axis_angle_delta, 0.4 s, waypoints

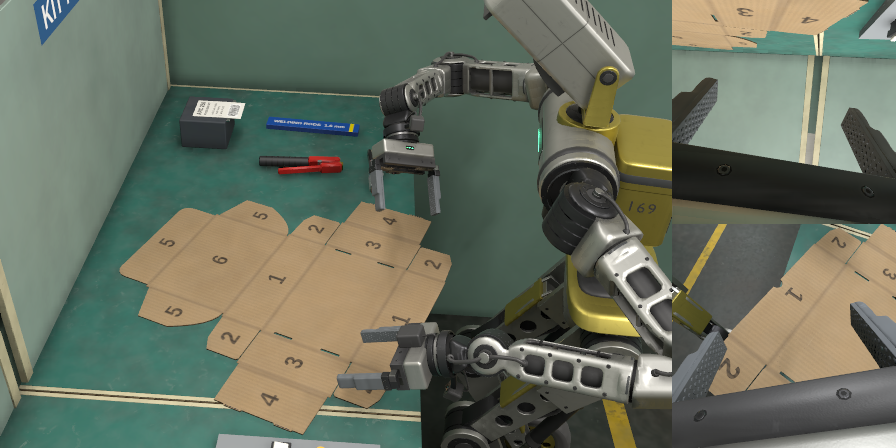R 326 48 156, -24 75 -62, 81 51 30, 110. L 353 402 112, 93 -7 -35, 13 98 15, 110. Base. Camera 237 1261 1028, 14 -78 -60, -98 -20 3

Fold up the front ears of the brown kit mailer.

right position: -4.1 -4.9 -3.0; rotation: -0.59 -0.52 0.62 32.1
left position: 0.0 0.0 0.0
base: 0.0 0.0 0.0
